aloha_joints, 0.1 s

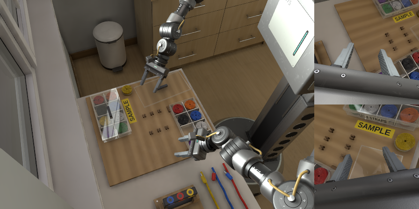R joints 52 41 -88 89 -17 -17 -112, 591 -173 822, 50 50 -71, 70 -71 0, 69. L joints 69 49 -113 118 -6 -48 -87, 519 200 897, 64 -30 -71, -42 -91 0, 56. Torso joints 821. Base. Camera 676 609 1852, -9 -54 -83, -99 16 0
[1.207, 0.848, -1.973, 2.067, -0.107, -0.839, -1.510, 0.51, 0.908, 0.712, -1.530, 1.553, -0.300, -0.294, -1.951, 0.63, 0.821, 0.000, 0.000, 0.000]

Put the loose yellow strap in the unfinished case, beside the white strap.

[1.207, 0.848, -1.973, 2.067, -0.107, -0.838, -1.510, 0.51, 0.943, 0.659, -1.508, 1.346, -0.325, -0.180, -1.945, 0.63, 0.820, 0.000, 0.000, 0.000]
